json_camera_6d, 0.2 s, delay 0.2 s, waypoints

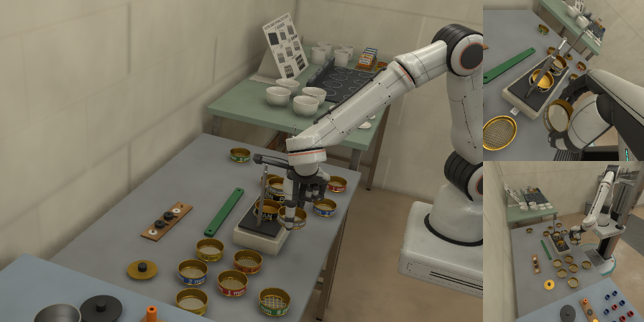R 140 145 1482, -9 89 44, 26 -41 88, 73, tips 21 18 176, 34 113 178, 9 112 178, -15 60 80, -31 59 72. Base. Camera 1688, 9 -89 -45
{"arm": {"position": [0.140, 0.145, 1.482], "rotation": [-0.961, -0.194, 0.196, 0.261, -0.407, 0.875], "gripper": 0.073, "thumb": [0.021, 0.018, 0.176], "index": [0.034, 0.113, 0.178], "middle": [0.009, 0.112, 0.178], "ring": [-0.015, 0.060, 0.080], "little": [-0.031, 0.059, 0.072]}, "base": [0.000, 0.000, 0.000]}

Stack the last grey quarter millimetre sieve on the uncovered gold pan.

{"arm": {"position": [0.133, 0.098, 1.509], "rotation": [-0.996, -0.092, -0.013, 0.031, -0.454, 0.891], "gripper": 0.058, "thumb": [0.022, 0.037, 0.174], "index": [0.033, 0.103, 0.177], "middle": [0.009, 0.103, 0.176], "ring": [-0.015, 0.061, 0.080], "little": [-0.031, 0.059, 0.072]}, "base": [0.000, 0.000, 0.000]}
